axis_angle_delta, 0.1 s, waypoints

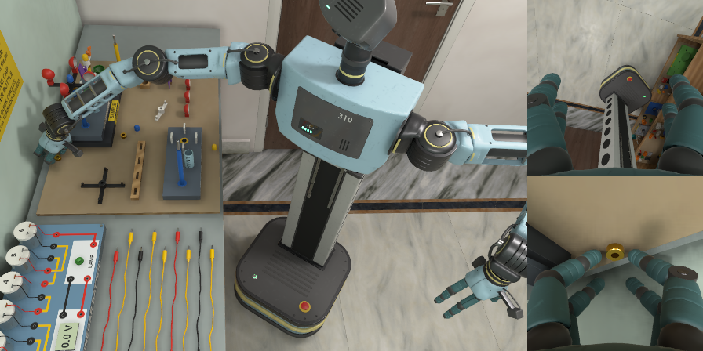R 400 -758 36, 4 -44 -90, 100 9 0, 27, tips 18 -22 131, 19 21 131, -19 21 131, -19 -20 131. L 251 469 194, 0 0 -100, 77 -64 0, 112, tips 19 66 131, 19 -66 131, -19 -66 131, -19 66 131. Base. Camera 880 195 1139, -56 -26 -79, -51 85 8

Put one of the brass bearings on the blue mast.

right position: 0.0 -0.1 -0.2; rotation: -0.67 -0.10 0.74 0.1; gripper: 2.3; thumb: 0.0 0.4 0.0; index: 0.0 -0.4 0.0; middle: 0.0 -0.5 0.0; ring: 0.0 0.5 0.0
left position: 0.0 -0.1 0.0; rotation: 0.50 -0.39 -0.78 0.4
base: 0.0 0.0 0.0
